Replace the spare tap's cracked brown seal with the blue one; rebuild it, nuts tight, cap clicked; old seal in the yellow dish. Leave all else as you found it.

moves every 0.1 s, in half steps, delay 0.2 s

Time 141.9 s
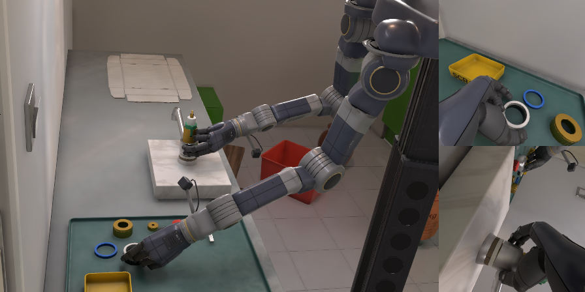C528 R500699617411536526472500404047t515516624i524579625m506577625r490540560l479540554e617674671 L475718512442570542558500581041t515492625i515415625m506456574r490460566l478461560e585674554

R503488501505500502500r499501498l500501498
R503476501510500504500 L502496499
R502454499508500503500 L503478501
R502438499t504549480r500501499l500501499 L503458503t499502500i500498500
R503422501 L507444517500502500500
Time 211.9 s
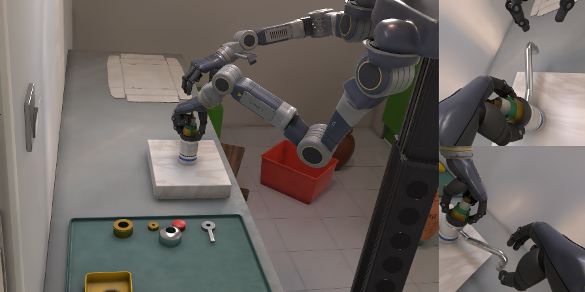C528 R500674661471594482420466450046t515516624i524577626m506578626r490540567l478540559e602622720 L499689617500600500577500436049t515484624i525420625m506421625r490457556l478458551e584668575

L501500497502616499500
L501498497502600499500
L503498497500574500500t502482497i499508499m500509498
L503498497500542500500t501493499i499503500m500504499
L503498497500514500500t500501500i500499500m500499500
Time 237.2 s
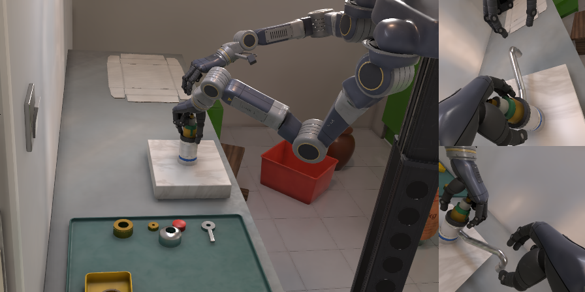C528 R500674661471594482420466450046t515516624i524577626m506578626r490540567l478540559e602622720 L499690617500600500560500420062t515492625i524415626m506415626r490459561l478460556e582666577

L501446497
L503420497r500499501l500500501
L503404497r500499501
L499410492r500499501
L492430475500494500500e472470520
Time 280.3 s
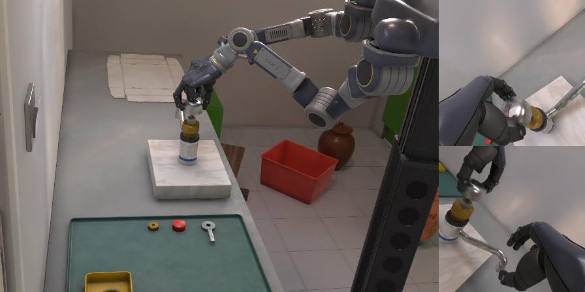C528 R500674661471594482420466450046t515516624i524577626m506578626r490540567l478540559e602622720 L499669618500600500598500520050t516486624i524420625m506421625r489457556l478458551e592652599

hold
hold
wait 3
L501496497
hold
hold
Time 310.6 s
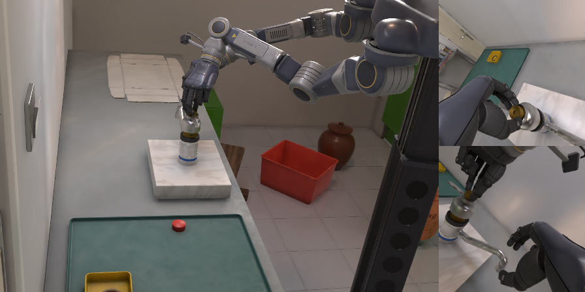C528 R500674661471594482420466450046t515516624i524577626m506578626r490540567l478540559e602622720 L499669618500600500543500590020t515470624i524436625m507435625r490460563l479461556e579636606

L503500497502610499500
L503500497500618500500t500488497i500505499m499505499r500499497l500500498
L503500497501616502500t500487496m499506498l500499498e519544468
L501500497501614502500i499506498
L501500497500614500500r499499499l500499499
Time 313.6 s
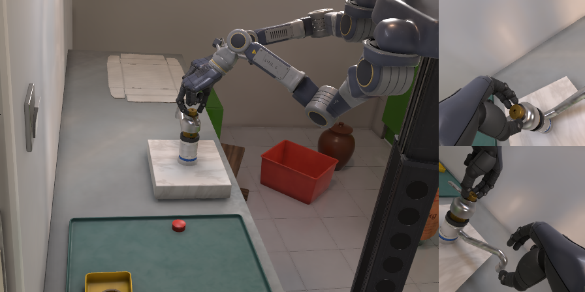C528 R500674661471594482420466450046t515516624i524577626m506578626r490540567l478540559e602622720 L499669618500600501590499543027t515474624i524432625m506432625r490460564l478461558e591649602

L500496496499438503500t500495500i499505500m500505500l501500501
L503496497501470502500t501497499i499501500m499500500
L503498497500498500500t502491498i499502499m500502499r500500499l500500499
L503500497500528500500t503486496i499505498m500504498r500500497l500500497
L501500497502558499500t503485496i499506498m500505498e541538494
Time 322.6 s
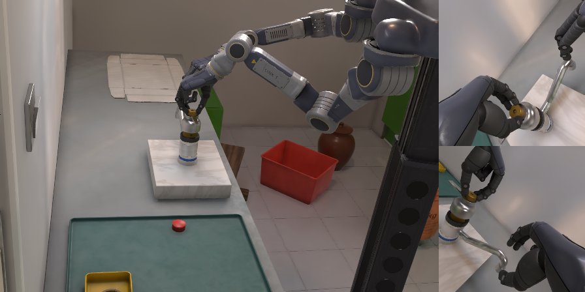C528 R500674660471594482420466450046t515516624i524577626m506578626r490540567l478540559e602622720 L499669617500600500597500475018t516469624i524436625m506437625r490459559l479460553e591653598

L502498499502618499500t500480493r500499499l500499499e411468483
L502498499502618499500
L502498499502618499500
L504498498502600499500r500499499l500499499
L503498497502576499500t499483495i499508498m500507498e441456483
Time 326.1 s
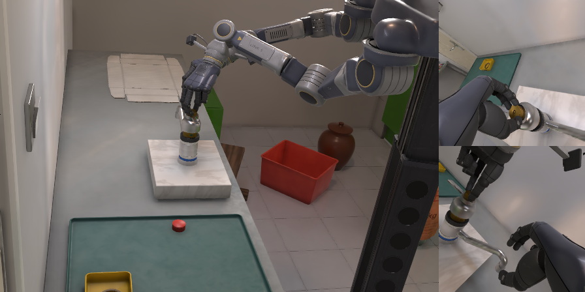C528 R500674661471594482420466450046t515516624i524577626m506578626r490540567l478540559e602622720 L499670618501600500566499575018t516469624i524437625m506436625r491460559l479461554e587642606

L503500497500598500500
L503500497500598500500r500499499l500499499
L501498497500592500500
L501498497501586502500
L501498497503578501500t499481494r500499499l500499499
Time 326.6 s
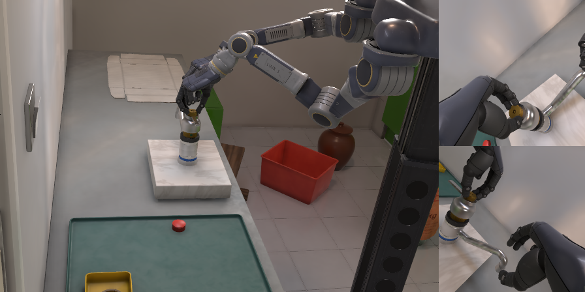C528 R500674661471594482420466450046t515516624i524577626m506578626r490540567l478540559e602622720 L499670618501600500600499504018t516469624i524437625m506436625r490459557l478459552e594651600

L501498497502568499500e465494493
L501498497500562500500
L501498497500562500500
L502498499501564497500
L501498497501562497500
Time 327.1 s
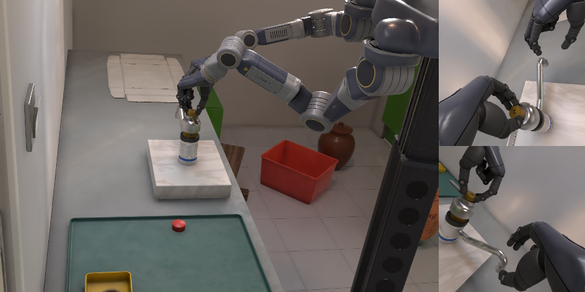C528 R500674661471594482420466450046t515516624i524577626m506578626r490540567l478540559e602622720 L499670617499600500579500439018t518469624i524437625m506437625r490457556l478458551e587653597

L501498497502562499500t495481493e448478493
L501498497502562499500
L502498499499564498500t492482493i499509497m500507497
L502498499499564498500
L501498497500562500500
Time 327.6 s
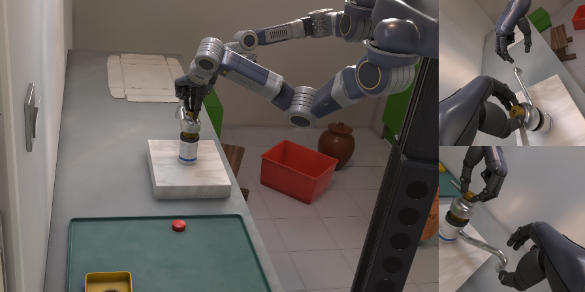C528 R500674660471594482420466450046t515516624i524577626m506578626r490540567l478540559e602622720 L499670617499600500533500406017t520469624i524436625m506437624r490457556l478458551e574649594

L498498496502562499500t489482493i499507498
L499498498501556497500e452464487
L502498499499544498500
L506498498500530500500
L506498498500514500500
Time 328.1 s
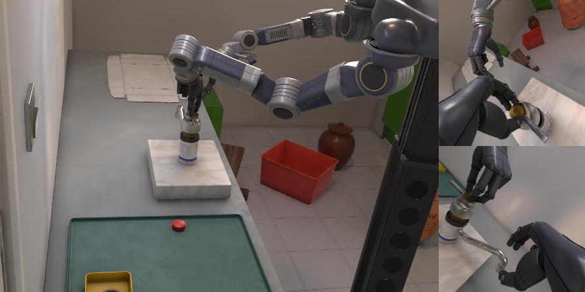C528 R500674660471594482420466450046t515516624i524577626m506578626r490540567l478540559e602622720 L498670617500600500479500402017t517469624i524436625m505437624r490457556l478458551e561642590

hold
hold
hold
Lt497491498i499504499m500504499
L502498499t501500500i500499500m500501500
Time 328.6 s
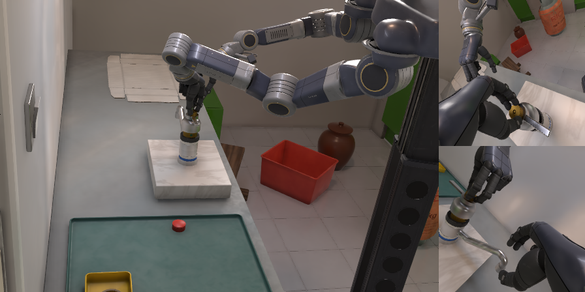C528 R500674660471594482420466450046t515516624i524577626m506578626r490540567l478540559e602622720 L499670617500600500466500406018t516469624i524437625m505436625r490457556l478458551e558640589

Lt500501500i500498500m500499500
Lt499502500i500497500m500497500
Lt499503500i500496500m500496500
Li500498500
Li500499500m500499500
Lt499501500i500499500m500499500r500500503l500501503
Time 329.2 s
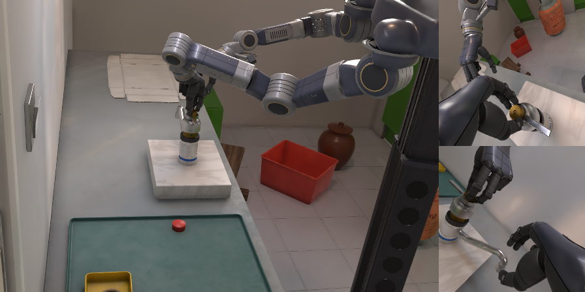C528 R500674661471594482420466450046t515516624i524577626m506578626r490540567l478540559e602622720 L499669617500600500466500406025t516473624i524433625m505433625r490457556l478458551e558640589

L503500497500488500500t499501500r500501504
L503500497500466500500t499501500m501499500r500503504l501502506
L504498498500440500500r500502505l500501503
L504498498500416500500r500501505l500500503e564536525
L504500498500402500500t500501500r500499503l500500502
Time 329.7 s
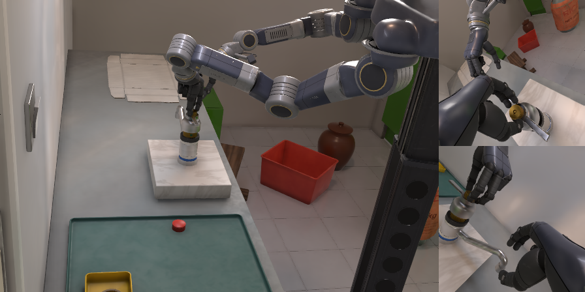C528 R500674661471594482420466450046t515516624i524577626m506578626r490540567l478540559e602622720 L499670617500600500483500401029t515475624i524431625m506431625r490460561l478460556e560642590

L504500498500398500500r500500502
L502498499500398500500r500500502e579526519
L502498499498398501500l501500501
L502500499498398501500
L502500499500396500500e555500518
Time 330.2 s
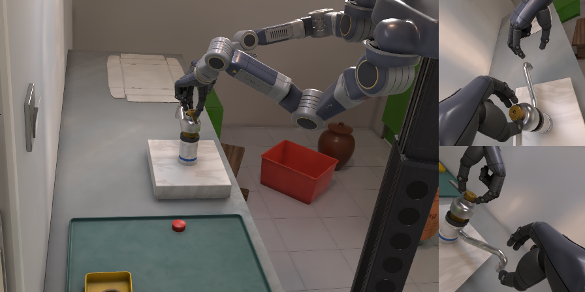C528 R500674661471594482420466450046t515516624i524577626m506578626r490540567l478540559e602622720 L499669618500600500568500427030t515476624i524431625m506431625r490460566l478460558e581651596

L502498499500396500500l500501501
L502498499498398501500
L502498499498410501500t500495500i500504500m500505500
L502498499498430501500
L502498499498456501500t500495500i500504500m500505500
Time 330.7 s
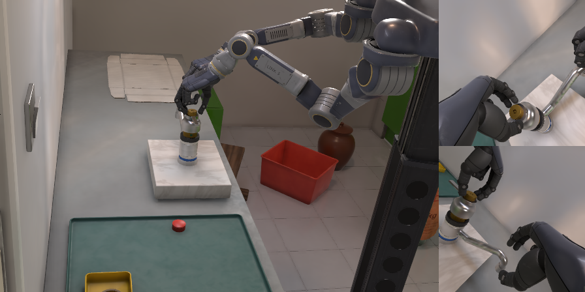C528 R500674661471594482420466450046t515516624i524577626m506578626r490540567l478540559e602622720 L499669617500600500599500513029t515475624i524431625m506431625r490460566l479461560e594651601

L501498497500482500500t500498500i499504500m500504500
Lt501496499i499501500m500502499
Lt501488497i499504499m500505498r500500497l500499498
L502500499500500500500t502481494i499507498m499508497l501500497
Lt502480493i499508497m499508496r500500497l501499497
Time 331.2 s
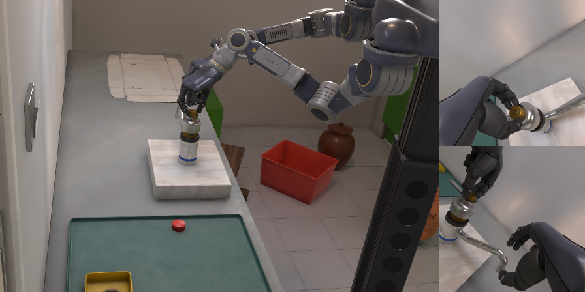C528 R500674661471594482420466450046t515516624i524577626m506578626r490540567l478540559e602622720 L499669618500600500592500539021t515472625i524436625m507436625r490460566l478461560e593648603

L501498497t502480493i499509497m499510496r500500497l501499498
L501498497500508500500t502484495i499508498m500509497r500500497l501500498
L501498497500522500500t501487497i499506499m500507498r500500497l500500498
L501498497500538500500r500500497l500500498e508508494
L503500497502550499500t501485496i499506498l500500498
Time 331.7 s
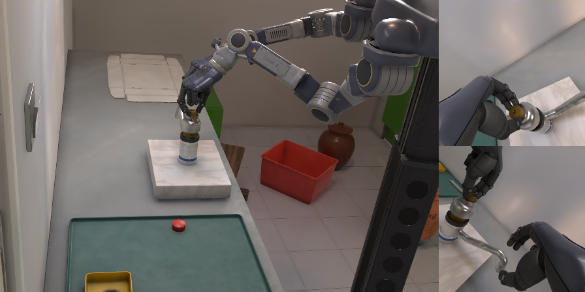C528 R500674661471594482420466450046t515516624i524577626m506578626r490540567l478540559e602622720 L499669618500600500595500532019t515471624i524437625m506437625r490460561l479460555e593648603

L504500498502556499500t500484496i499507498r500499497l500499498
L502500499500558500500t500483494i499509497m500506497l500499498
L502500499500560500500t499482494i499511497m500507497
L503498501500560500500t497481493i498512496r499499499l500499499
L501498502500552500500t494482494
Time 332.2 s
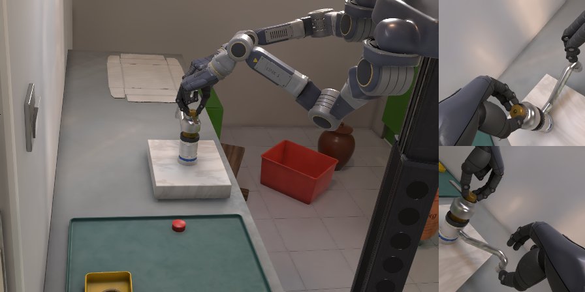C528 R500674660471594482420466450046t515516624i524577626m506578626r490540567l478540559e602622720 L499670617500600500599500488017t519469624i524435625m505438625r491459557l479459552e594651600

L503498503503536501500r499498499e485498500
L503498503503526501500t491482494m501504498
L504498505502522499500
L504498505500522500500t489482493
L502498499500500500500
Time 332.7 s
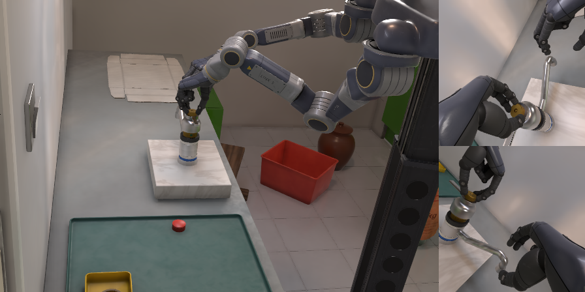C528 R500674660471594482420466450046t515516624i524577626m506578626r490540567l478540559e602622720 L499670617499600500588500453016t522469624i523435625m505440624r490457556l478458551e590653598

Lt488482493
hold
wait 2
Lt494484495i499511497m501503499
Lt495493498i500505499m501501499
Lt500501500i500499500m500499500
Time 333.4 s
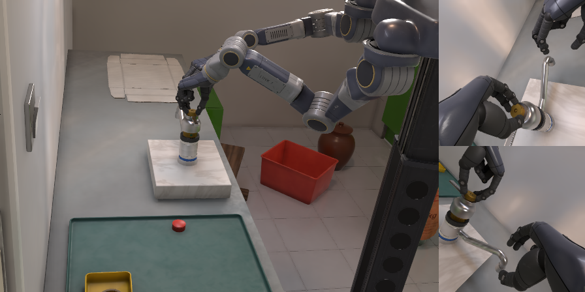C528 R500674661471594482420466450046t515516624i524577626m506578626r490540567l478540559e602622720 L499670617499600500588500452017t520469624i524435625m505440624r490457556l478458551e589653598

Lt499502500i499498500m500498500
Lt499503500i499497500m500497500
Lt499503500i500496500m500496500
L503500497i500498500
Lm500497500
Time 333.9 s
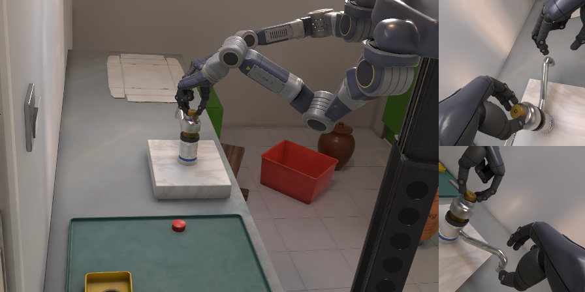C528 R500674661471594482420466450046t515516624i524577626m506578626r490540567l478540559e602622720 L498670617499600500588500452023t521473624i523432626m505437624r490457556l478458551e589653598

Lt497501500m501497501r500502503l500500503
Lt496501500m501497501r500502506l501502505
Lt496501500r500501504l501503504
L503484497m501498500r500500502l501502504
L502466495r500500502l500501504
L502460480500496500500l500500502
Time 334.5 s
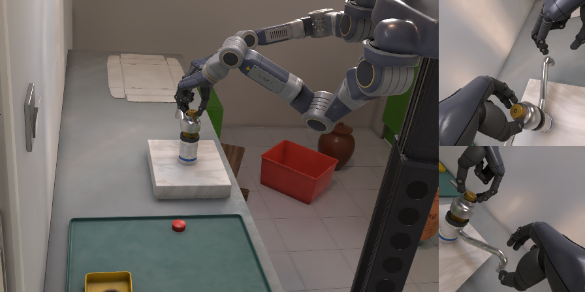C528 R500674661471594482420466450046t515516624i524577626m506578626r490540567l478540559e602622720 L499670617500600500588500452029t517475624i523430626m506432625r490459561l479460556e589653598

L504468457500490500500r500500502l500500502
L505482427500484500500t499501500r500500502e495500498
L505498401500476500500t499502500i500499500m500498500r500500502e497510488
L505526392500472500500t499508500i500492500m500492500r500500502e505526476
L506554394500472500500t500508500e514540466
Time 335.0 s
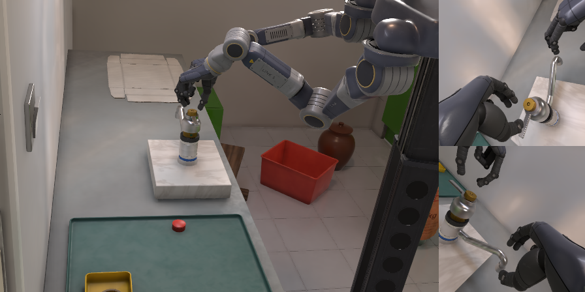C528 R500674661471594482420466450046t515516624i524577626m506578626r490540567l478540559e602622720 L499662608499600500591500458030t516475624i523430626m506431625r490459564l478461559e587651599

L506578404500472500500e526548457
L506590413500470500500e532548452
L505596418500470500500e536544451
L504596416500472500500e533538450
L506596415500472500500e531534450
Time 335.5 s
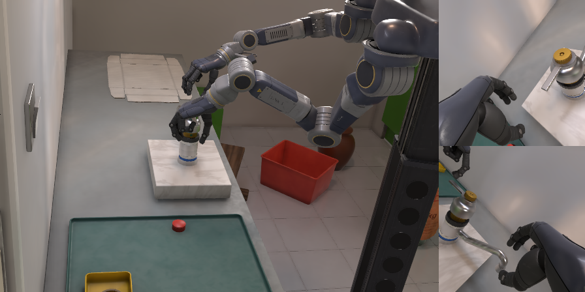C528 R500674660471594482420466450046t515516624i524577626m506578626r490540567l478540559e602622720 L500678581500600500599500484046t515483624i523423626m506423625r490459566l478461560e593662589

L506594413500472500500
L506580413500474500500
L504562414500476500500
L505542429500480500500
L505524448498486501500
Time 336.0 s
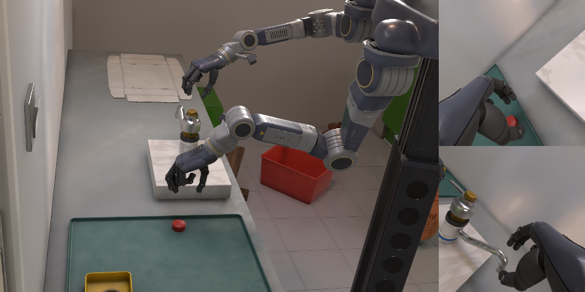C528 R500674660471594482420466450046t515516624i524577626m506578626r490540567l478540559e602622720 L501703559500600500599500510046t515484624i523423626m506423625r490459566l478461560e600671576

L502510469498492501500
hold
hold
hold
hold
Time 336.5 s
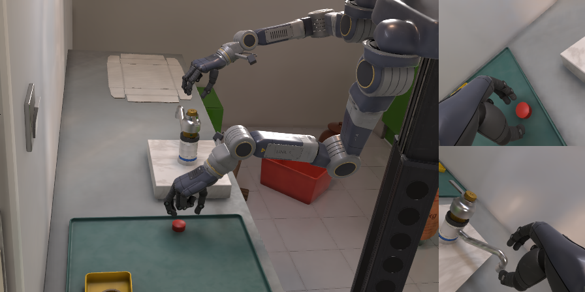C528 R500674660471594482420466450046t515516624i524577626m506578626r490540567l478540559e602622720 L501710546500600500598500521046t515484624i523423626m506423625r490459566l478461560e601672572

L494510496
L484522493
L485536495e482494509
L490544496t500495500i500505500m500504500
L497538497t500488500i500512500m500512500
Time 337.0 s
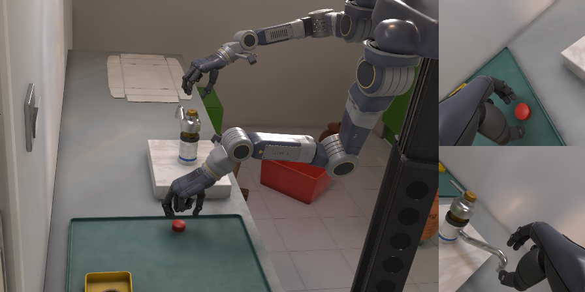C528 R500674661471594482420466450046t515516624i524577626m506578626r490540567l478540559e602622720 L500712546500600500598500521046t515484624i523423626m506423625r490459566l478461560e599672572

L501526497t500488500i500513500m500512500
L504514498t500496500i500502500m500505500
Lt501488497i499505498m500502498r500500499l501500499
Lt503475492i498511496m499508496r500500497l501500497
Lt504467487i498517494m499513494
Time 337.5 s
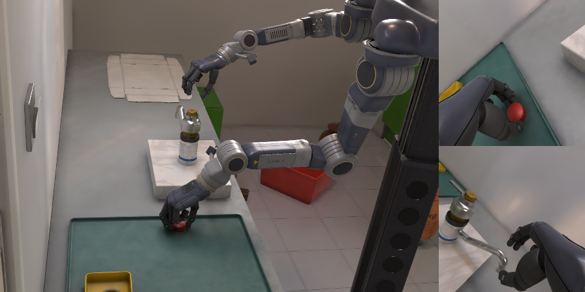C528 R500674661471594482420466450046t515516624i524577626m506578626r490540567l478540559e602622720 L498720546500600500598500521030t515477625i524431626m506432626r490459566l478461560e599672572

Lr500500497l501500497
Lt504468488i498520494m500515495r500500497l501499497
hold
Lt504468487r500500497l500500498
L502496499l500500498
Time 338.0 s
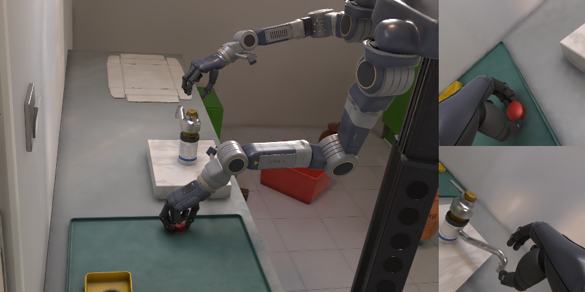C528 R500674660471594482420466450046t515516624i524577626m506578626r490540567l478540559e602622720 L498720546500600500598500521027t515474624i524431625m506433624r490459561l479460555e599672572

L502480499r500499497l500500498
L500458500t503475492i498516496m500511496l500499498
L500432506t502478493i498515496m500510496r500499498
L503416518r500499499l500499499
L504410546t503477493r500499499l500499499e483476544
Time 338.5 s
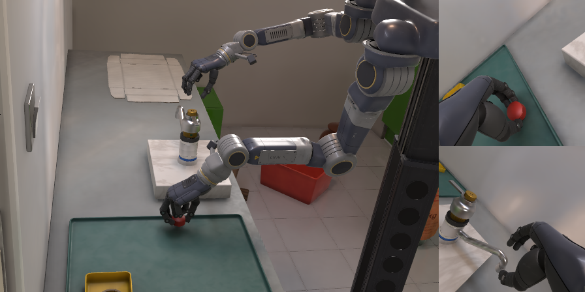C528 R500674660471594482420466450046t515516624i524577626m506578626r490540567l478540559e602622720 L498714546500600500598500521027t515474624i524431626m506433625r490459557l478460552e598672573

L504410572t503474491i497517495m499511496r500499499l500499499
L503412587t504470489i497518495m499513495
L503414592t504467487i497520494m500514494
L504414594r499499500
L504414594e488452559
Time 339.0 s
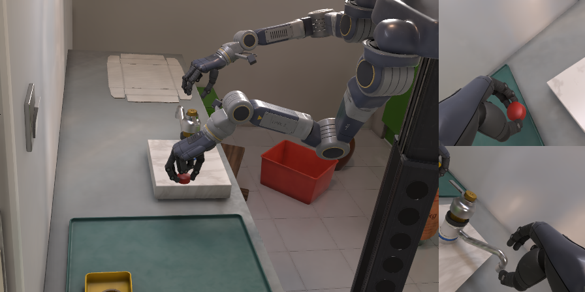C528 R500674661471594482420466450046t515516624i524577626m506578626r490540567l478540559e602622720 L498688566500600500598501521027t515474624i524431626m506433625r490458556l478458551e595664587

L502416594e489446558
L503422596e491446551
L503436602500502500500e496454543
L505454606e499460535
L503476607e502468527
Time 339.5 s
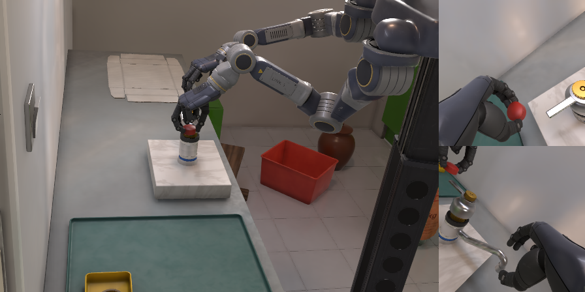C528 R500674661471594482420466450046t515516624i524577626m506578626r490540567l478540559e602622720 L499668590500600500598500521027t515474624i524431626m507433625r490457556l478458551e594653598

L503496602e504476520
L503506576e503484512
L503508549
L503504523t505470488i498518494m499512495
Lt504477493i498515496m499509497
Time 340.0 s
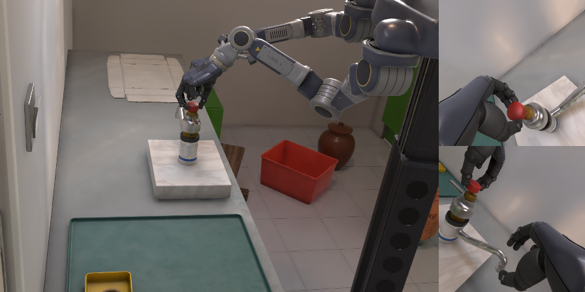C528 R500674661471594482420466450046t515516624i524577626m506578626r490540567l478540559e602622720 L499665616500600499598500521027t515474624i524431626m507433625r490457556l478458551e595646605

hold
hold
L502502495
L501506493
L502512495
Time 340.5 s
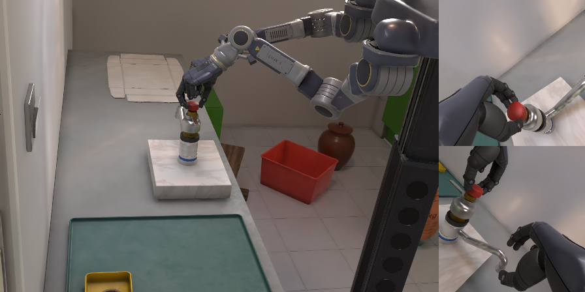C528 R500674661471594482420466450046t515516624i524577626m506578626r490540567l478540559e602622720 L499665618500600500598500520027t516474624i524431626m506433625r490457556l478458551e595645605

L502514495
L503516497
L503514497
L504508498
hold
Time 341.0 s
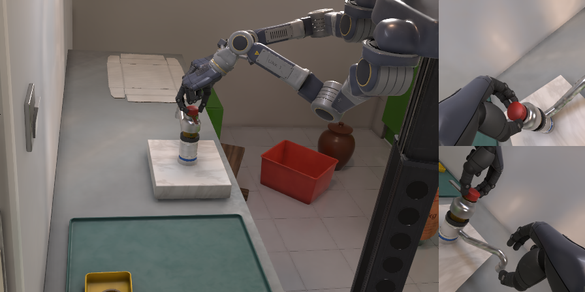C528 R500674661471594482420466450046t515516624i524577626m506578626r490540567l478540559e602622720 L499669617500600500598500520027t516474624i524431626m506433625r490457556l478458551e596647604

L501502497t502473491i498517495m500510497
Lt503470489i498519494m500512496
Lt502475492i498515496m500509497
Lt501492498i499505499m500503499
Lt501501500i499499500m500499500
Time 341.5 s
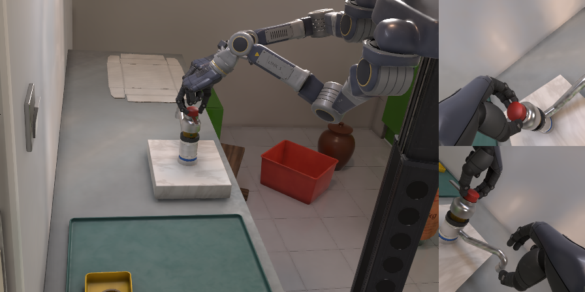C528 R500674661471594482420466450046t515516624i524577626m506578626r490540567l478540559e602622720 L499669617499600500598501520027t515474624i524431626m506433625r490457556l478458551e596648604

Lt501502500i500497500m500498500
Lt501503500i500496500m500497500
Lt500503500i500496500m500496500
Lt500504500m500496500r500502503l500501504
Lt500502500i500499500r500501503l500501503
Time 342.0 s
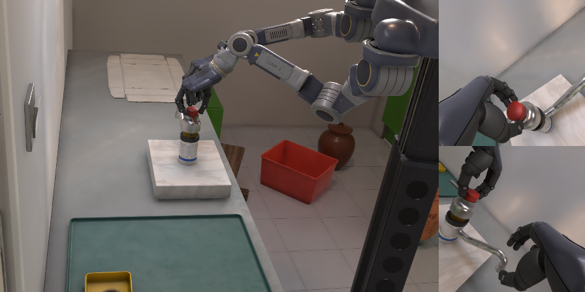C528 R500674661471594482420466450046t515516624i524577626m506578626r490540567l478540559e602622720 L499670617500600500598500520034t516478624i524427626m506430625r490457556l478458551e596648604

Lt500501500r500502506l501502506
Lr500501504l501501503
Ll500499503
Lr500500502l500500502
L502496499
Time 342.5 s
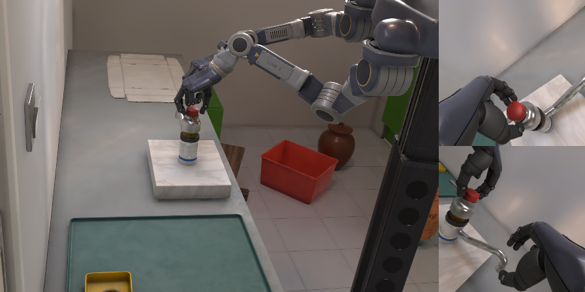C528 R500674661471594482420466450046t515516624i524577626m506578626r490540567l478540559e602622720 L499670617500600500598500520039t515480624i524426626m506427625r490459562l478460557e596648604

L502486499r500500502
L502476499t500496500i500505499m500504500r500500503l501501501
L502474499t500488500i500513499m500511500
L502476499i500512500m500511500l501500501
L501484497t500489500i500510500m500510500
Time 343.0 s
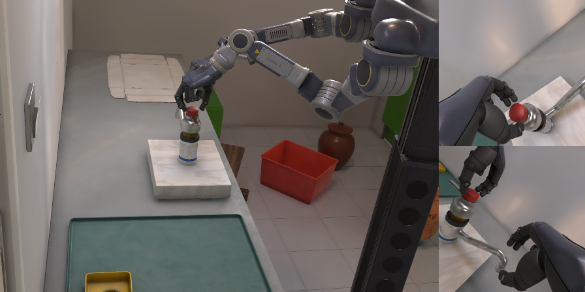C528 R500674661471594482420466450046t515516624i524577626m506578626r490540567l478540559e602622720 L499666617500600500598500520034t515478624i524429625m506429625r490459566l478461559e595646605

Lt500497500i500504500m500505500
Lt500498500i500503500m500503500
Lt500497499m500502499r500500499
Lt501486496i498507498m500506497r500500497l500500498
L502500499t500497499i499502499m500502499r500501500l500500499
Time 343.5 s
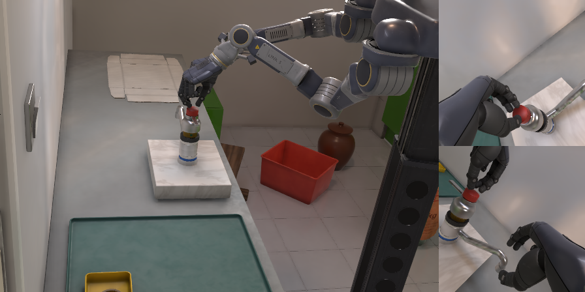C528 R500674661471594482420466450046t515516624i524577626m506578626r490540567l478540559e602622720 L499664617500600500598500520010t516466624i524441625m506442625r490459566l479461560e594645605

L502508499t501489496i499506498m500505498r500500498l500500499
L501516497t499503501i501499500m500498501r500500501l500500501
L503520497t500494498i500503499m500502499r500500499l500500499
L503522497t499507503i501495502m500496502r500500501l500500501
L503530497t499509503i501493502m500496502r500500501
